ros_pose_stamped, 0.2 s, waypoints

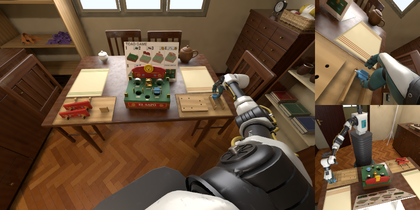R 409 -730 64, 0 0 -100, 89 -45 0, 43, tips 16 18 125, 24 76 125, 7 76 125, -10 40 65, -21 39 59. Base. Head -30 48. Camera 76 -46 684, 55 -33 -77, -50 -87 1
pose: {position: {x: 0.4092, y: -0.7305, z: 0.0643}, orientation: {x: 0.852, y: 0.523, z: 0.000, w: 0.001}}
gripper: {position: 0.0434}
thumb: {thumb_x: 0.0155, thumb_y: 0.0175, thumb_z: 0.1247}
index: {index_x: 0.0237, index_y: 0.0761, index_z: 0.1252}
middle: {middle_x: 0.0066, middle_y: 0.0758, middle_z: 0.1255}
ring: {ring_x: -0.0095, ring_y: 0.0401, ring_z: 0.0654}
little: {little_x: -0.0212, little_y: 0.0389, little_z: 0.0594}
base: {forward: 0.0000, left: 0.0000, turn_left: 0.000}
head: {pan: -0.523, tilt: 0.840}

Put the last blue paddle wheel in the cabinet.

pose: {position: {x: 0.4108, y: -0.7305, z: 0.0448}, orientation: {x: 0.852, y: 0.523, z: 0.003, w: 0.002}}
gripper: {position: 0.0293}
thumb: {thumb_x: 0.0146, thumb_y: 0.0253, thumb_z: 0.1247}
index: {index_x: 0.0237, index_y: 0.0687, index_z: 0.1252}
middle: {middle_x: 0.0066, middle_y: 0.0675, middle_z: 0.1255}
ring: {ring_x: -0.0096, ring_y: 0.0401, ring_z: 0.0655}
little: {little_x: -0.0211, little_y: 0.0389, little_z: 0.0600}
head: {pan: -0.521, tilt: 0.840}
